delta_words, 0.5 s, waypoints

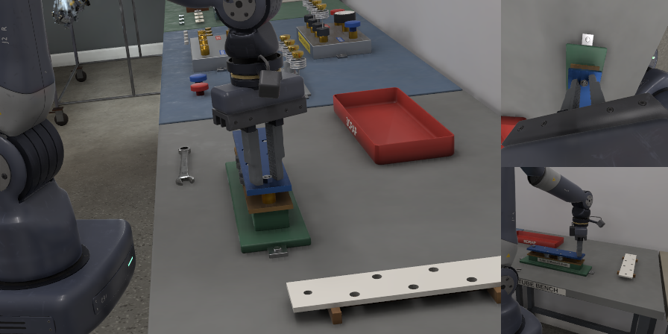R -13 367 1005, 1 100 0, -89 1 -47, 19. Base. Camera 454, -3 34 94, 100 9 0

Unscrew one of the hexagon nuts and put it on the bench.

R down 1 cw 62 B500500500
